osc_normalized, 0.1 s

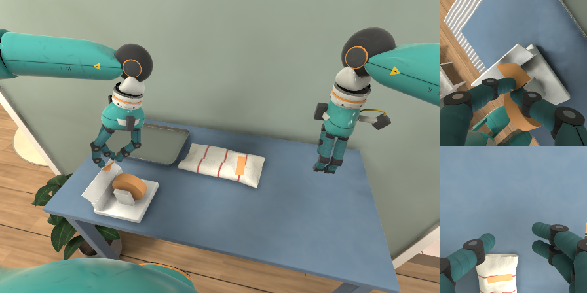R 494 -245 158, -3 0 -100, -100 2 3, 41, tips 0 -30 145, 12 29 146, -12 29 147. L 408 232 128, -29 29 -91, 69 -60 -41, 9, tips 0 5 144, 12 -5 144, -12 -37 147. Base. Camera 87 -108 539, 70 17 -69, 24 -97 0

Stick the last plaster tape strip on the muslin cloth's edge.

[0.000, 0.000, 0.000, 0.000, 0.000, 0.000, 0.34, 0.000, 0.000, 0.000, 0.000, 0.000, 0.000, 0.000, 0.000, 0.000, 0.002, 0.000, 0.055, -0.041, -0.039, 0.000, 0.89, 0.000, 0.000, 0.000, 0.000, 0.000, 0.000, 0.000, 0.000, 0.000, 0.000, 0.000, 0.000]
